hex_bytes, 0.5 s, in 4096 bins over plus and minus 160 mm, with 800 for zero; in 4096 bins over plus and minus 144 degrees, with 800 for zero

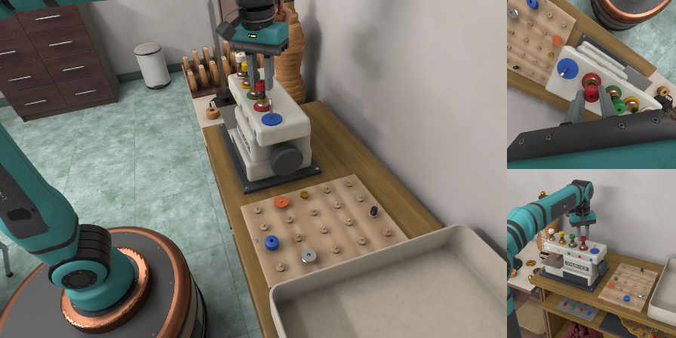R -6 300 606, 0 100 0, -88 0 48, 25. Camera 530, -5 67 74, 100 8 0

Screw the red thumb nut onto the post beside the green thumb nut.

800800800802800B50FF2
